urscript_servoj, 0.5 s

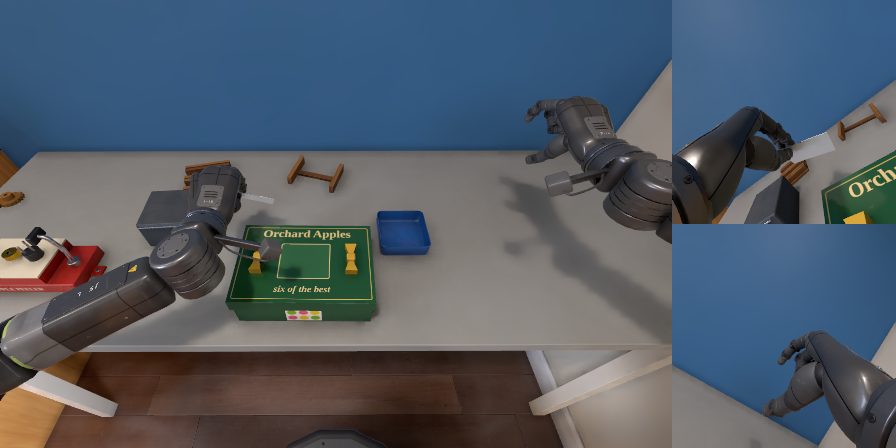R joints 60 75 -63 108 -11 -25 93, 600 -361 261, 78 8 -62, 62 6 79, 46, tips 15 -7 124, 21 68 125, 5 41 64, -10 38 59, -22 37 54. L joints 41 47 -57 125 -18 -69 69, 537 187 165, 70 9 -71, -72 5 -69, 0, tips 14 -41 124, 24 -51 126, 6 -53 125, -10 -43 56, -22 -42 51. Torso joints 284. Base. Head 0 46. Camera 96 -1 572, 66 0 -75, 0 -100 0
servoj([1.0537, 1.3095, -1.1070, 1.8802, -0.1884, -0.4421, 1.6181]) # right
rq_move(134) # right
set_thumb([0.015, -0.007, 0.124]) # right
set_index([0.021, 0.068, 0.125]) # right
set_middle([0.005, 0.041, 0.064]) # right
set_ring([-0.010, 0.038, 0.059]) # right
set_little([-0.022, 0.037, 0.054]) # right
servoj([0.7236, 0.8234, -0.9869, 2.1732, -0.3069, -1.2061, 1.2000]) # left
rq_move(255) # left
set_thumb([0.014, -0.041, 0.124]) # left
set_index([0.024, -0.051, 0.126]) # left
set_middle([0.006, -0.053, 0.125]) # left
set_ring([-0.010, -0.043, 0.056]) # left
set_little([-0.022, -0.042, 0.051]) # left
set_torso([0.284])
set_base([0.000, 0.000, 0.0000])
set_head([-0.0011, 0.7983])

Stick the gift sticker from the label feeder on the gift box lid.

servoj([1.0530, 1.3091, -1.1067, 1.8799, -0.1894, -0.4419, 1.6191]) # right
rq_move(133) # right
set_index([0.021, 0.067, 0.125]) # right
set_middle([0.005, 0.040, 0.064]) # right
set_ring([-0.010, 0.038, 0.060]) # right
servoj([0.5121, 0.6485, -1.1733, 2.3263, -0.8292, -1.3763, 1.2969]) # left
set_thumb([0.015, -0.050, 0.121]) # left
set_index([0.022, -0.047, 0.124]) # left
set_middle([0.006, -0.049, 0.122]) # left
set_ring([-0.011, -0.042, 0.056]) # left
set_base([0.000, 0.000, -0.0001])
set_head([-0.0025, 0.7990])
